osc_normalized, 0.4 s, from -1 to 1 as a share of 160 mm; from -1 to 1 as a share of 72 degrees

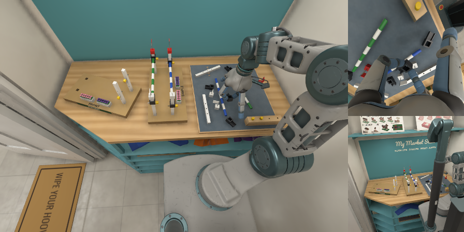R 434 -128 93, 0 0 -100, -15 99 0, 20, tips 0 -19 157, 114 0 147, 0 21 157, -106 0 151. Base. Camera 7 160 673, 50 -3 -87, -5 -100 0

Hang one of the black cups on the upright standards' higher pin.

[0.155, 0.693, 0.188, -0.003, -0.004, 0.190, 0.94, 0.000, 0.000, 0.000, 0.000, 0.000, 0.000, 0.000, 0.000, 0.000, 0.000, 0.000, 0.000, 0.000, 0.000, 0.000]
